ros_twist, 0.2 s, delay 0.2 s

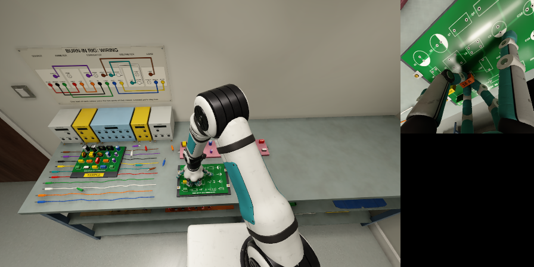R 455 199 38, 0 0 -100, -100 -1 0, 11, tips 0 -13 146, 97 -31 142, 8 11 146, -8 11 146, -89 -29 145. Base. Camera 21 185 921, 66 -3 -75, -4 -100 0

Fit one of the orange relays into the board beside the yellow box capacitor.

twist: {linear: {x: 0.003, y: -0.001, z: -0.013}, angular: {x: 0.00, y: 0.00, z: 0.00}}
gripper: {position: 0.000}
thumb: {thumb_x: 0.000, thumb_y: 0.000, thumb_z: 0.000}
index: {index_x: 0.000, index_y: 0.000, index_z: 0.000}
middle: {middle_x: 0.000, middle_y: 0.000, middle_z: 0.000}
ring: {ring_x: 0.000, ring_y: 0.000, ring_z: 0.000}
little: {little_x: 0.000, little_y: 0.000, little_z: 0.000}
cmd_vel: {linear: {x: 0.000, y: 0.000}, angular: {z: 0.00}}
